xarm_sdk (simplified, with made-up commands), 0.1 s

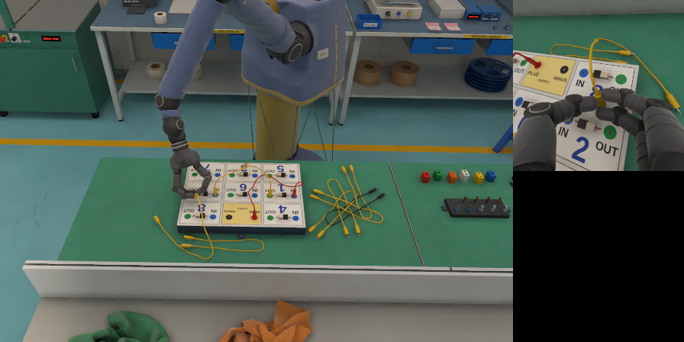R 291 -951 89, 58 -17 -80, -54 -81 -22, 0, tips 0 -12 159, 15 13 161, -15 7 157. Base. Camera 1166 -1551 1194, -50 53 -68, 71 70 2
arm.set_servo_cartesian([291.1, -951.0, 88.8, -164.5, -34.3, -42.5])
arm.set_gripper_position(0)
arm.move_thumb(0.0, -11.8, 158.9)
arm.move_index(15.2, 12.7, 161.3)
arm.move_middle(-15.2, 6.7, 157.1)
base.move(0.0, 0.0, 0.0)

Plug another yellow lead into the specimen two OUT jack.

arm.set_servo_cartesian([291.4, -949.2, 89.3, -164.4, -34.2, -42.7])
arm.move_thumb(0.0, -0.8, 150.9)
arm.move_index(15.2, -4.3, 151.3)
arm.move_middle(-15.2, 12.7, 162.1)
base.move(-0.1, 0.0, 0.0)
